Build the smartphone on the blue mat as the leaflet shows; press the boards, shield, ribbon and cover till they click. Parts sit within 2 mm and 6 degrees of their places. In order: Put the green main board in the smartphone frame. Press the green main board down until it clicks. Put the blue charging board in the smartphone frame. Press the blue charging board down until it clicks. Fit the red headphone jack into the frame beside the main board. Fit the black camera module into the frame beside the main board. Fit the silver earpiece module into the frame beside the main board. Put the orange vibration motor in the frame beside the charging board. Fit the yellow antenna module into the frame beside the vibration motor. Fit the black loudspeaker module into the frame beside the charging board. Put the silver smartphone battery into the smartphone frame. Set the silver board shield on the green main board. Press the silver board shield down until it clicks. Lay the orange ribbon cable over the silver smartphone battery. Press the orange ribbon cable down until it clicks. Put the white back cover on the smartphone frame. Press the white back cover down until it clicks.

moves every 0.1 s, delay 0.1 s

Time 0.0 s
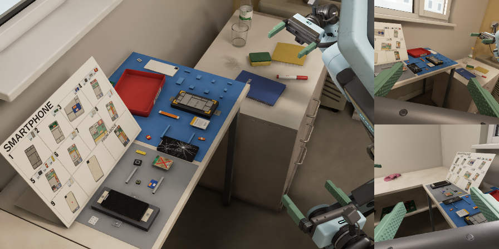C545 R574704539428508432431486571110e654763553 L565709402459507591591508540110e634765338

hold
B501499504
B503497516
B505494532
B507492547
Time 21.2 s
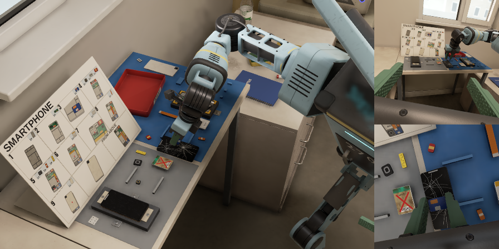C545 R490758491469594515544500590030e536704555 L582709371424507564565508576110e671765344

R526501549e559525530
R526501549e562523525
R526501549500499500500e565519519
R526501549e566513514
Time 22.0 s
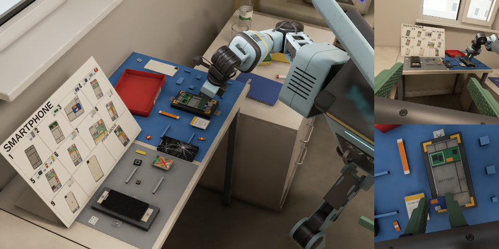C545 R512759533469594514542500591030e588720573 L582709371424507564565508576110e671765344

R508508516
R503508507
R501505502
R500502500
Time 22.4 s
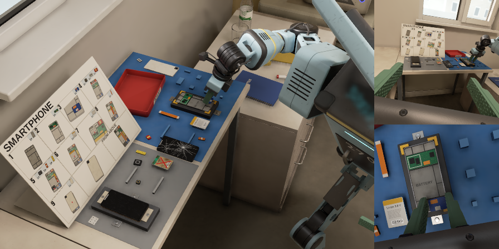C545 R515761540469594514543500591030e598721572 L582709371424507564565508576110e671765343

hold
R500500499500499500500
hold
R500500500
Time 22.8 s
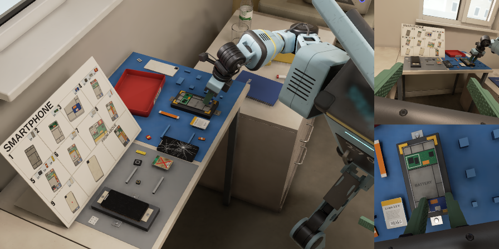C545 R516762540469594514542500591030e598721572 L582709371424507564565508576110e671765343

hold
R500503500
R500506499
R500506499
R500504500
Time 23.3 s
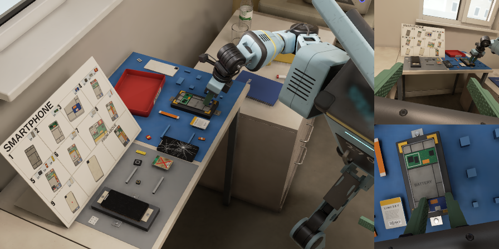C545 R516763540469594514542500591030e598722572 L582709371424507564565508576110e671765343

hold
R501501501
hold
R501501500500500500504
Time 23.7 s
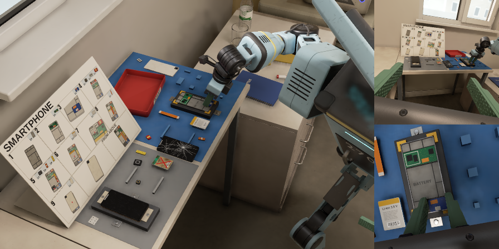C545 R516764540469594514542500591030e599722572 L582709371424507564565508576110e671765343

hold
R500500500
R500496500
R500493500
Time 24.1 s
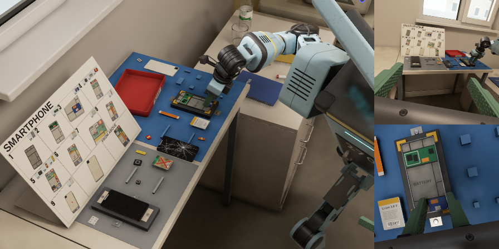C545 R516764540469594514542500591034e599722572 L582709371424507564565508576110e671765343

R500494500
hold
hold
R500500500
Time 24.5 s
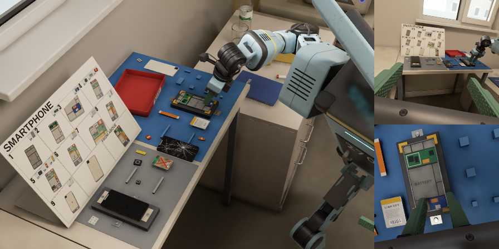C545 R516762540469594514542500591034e599722572 L582709371424507564565508576110e671765343

R500500500500500500466
hold
hold
hold
hold
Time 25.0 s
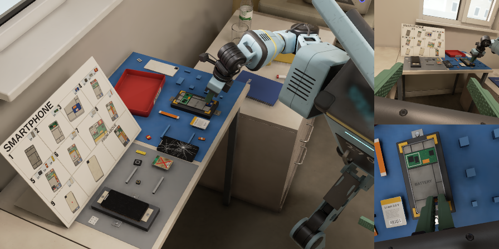C545 R516762540469594514542500591000e599722572 L582709371424507564565508576110e671765343

hold
R500501500
R499505500
R498508501
R498506501
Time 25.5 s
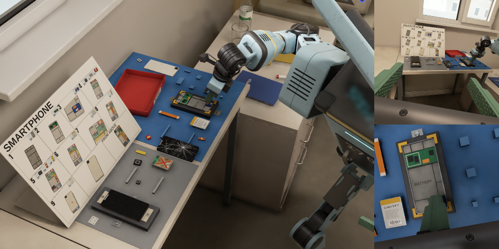C545 R516763540469594514542500591000e599722572 L582709371424507564565508576110e671765343

hold
hold
R500507500
R501512499
hold
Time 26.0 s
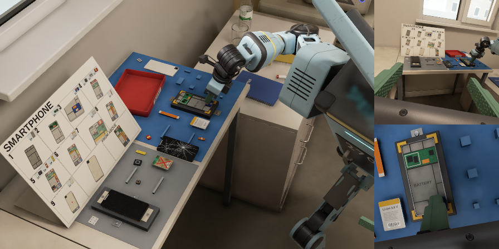C545 R515764540469594514542500591000e599722572 L582709371424507564565508576110e671765343

R500511500
hold
hold
R500503500
R499494499499500499526
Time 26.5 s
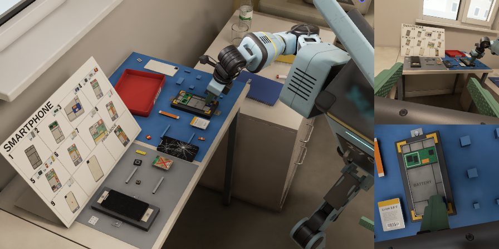C545 R515764540468594515542500591000e599722572 L582709371424507564564508576110e671765344

R494487496500497500500
R488484492501493502500
R480489486502489504500e482495503
R474494481501485505500e478494502
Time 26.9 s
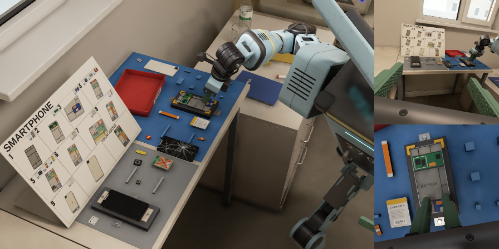C545 R513760538467593513537500593026e596721572 L582709371424507564564508576110e671765343

R472498479501484505500
R472499479501483506500
R472499479501483506500
R471499479500483506500
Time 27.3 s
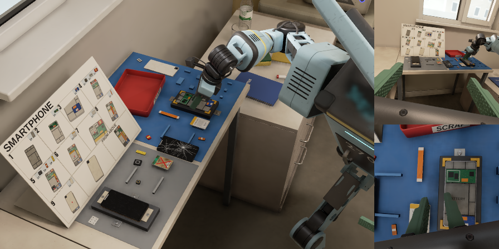C545 R501758530458590506515500599026e586720573 L582709371424507564564508576110e672765344

R471499478500484506500
R472500478500484506500e480496499
R472499479499483506500
R472499479499483506500
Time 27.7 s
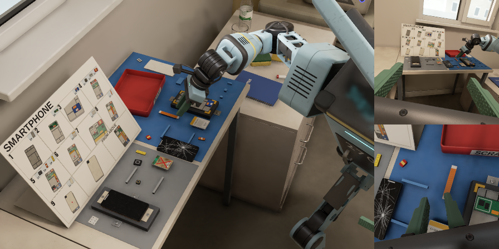C545 R489758520450587495490500600026e576719572 L582709371424507564564508576110e671765344

R472499479499483506500
R473500479498483506500
R472500479497483506500
R473500480497484506500e480494495
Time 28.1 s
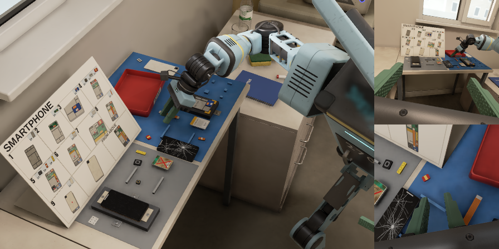C545 R477758511446582480465500594026e567718570 L582709371424507564564508576110e671765344

R474502480498484505500e477490494
R477506482498486504500
R484510488498490503500
R493512495498495502500
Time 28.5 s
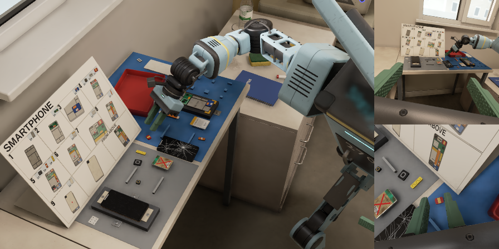C545 R466759502447577465444500583026e558715567 L582709371424507564564508576110e671765344

R498509498499498501500
hold
R500500500
hold
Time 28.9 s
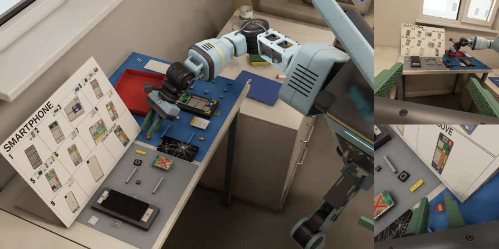C545 R464763501447576461440500580026e556715567 L582709371424507564564508576110e671765343

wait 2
R501510500
R501519500500499500500
R501519501
R500514501
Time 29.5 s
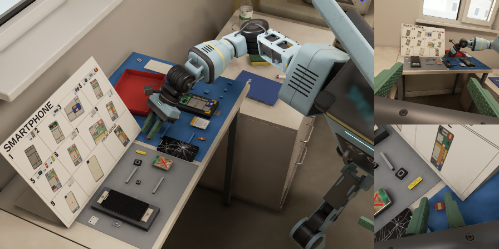C545 R464767501448576461440500580026e556715566 L582709371424507564565508576110e671765343

R500508500
hold
hold
R500501500
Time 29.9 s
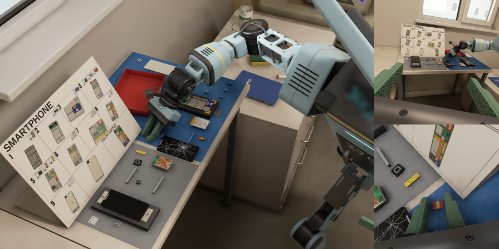C545 R464769501447575460440500580026e556715566 L582709371424507564565508576110e671765344

R500498500
hold
R500498500
hold
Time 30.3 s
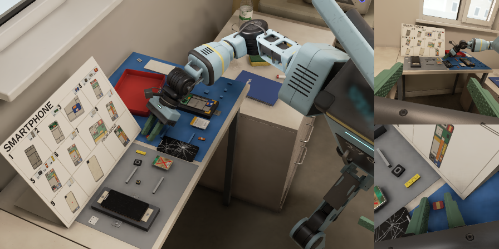C545 R464769501448576461440500580026e556716566 L582709371424507564564508576110e671765344

R500500500500500500490
hold
hold
hold
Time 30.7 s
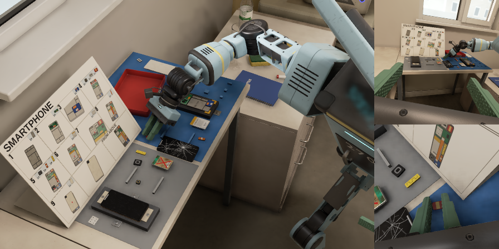C545 R464769501448576461440500580018e556715566 L582709371424507564565508576110e671765344

R500495500500502500500
R500486501500504500500
R502478505500508500500
R507475513500513500500
R511480521500517500500
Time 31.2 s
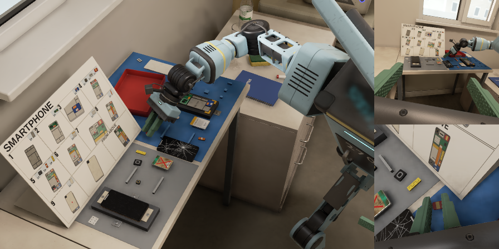C545 R464763502445576464445500584018e557716567 L582709371424507564565508576110e671765344

R514489527500518500500e524507507
R516496530500518500500e526506507
R517499532500518500500
R518500533500518500500
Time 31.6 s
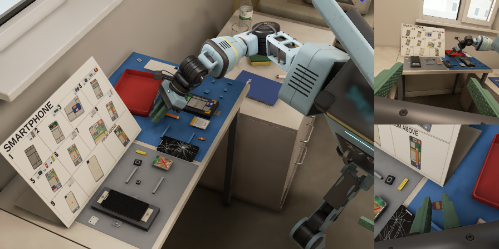C545 R470758513438575479468500595018e567719570 L582709371424507564565508576110e671765344

R518500532500517500500
R518500532500518500500
R517500531500518500500e522505501
R517501532500518499500
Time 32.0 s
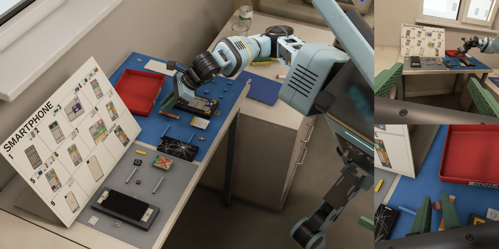C545 R478757527434575496494500600018e579724571 L582709371424507564565508576110e671765343

R518501532500517499500
R518501532500517500500
R518501531501517500500
R516503529501517499500e515503500
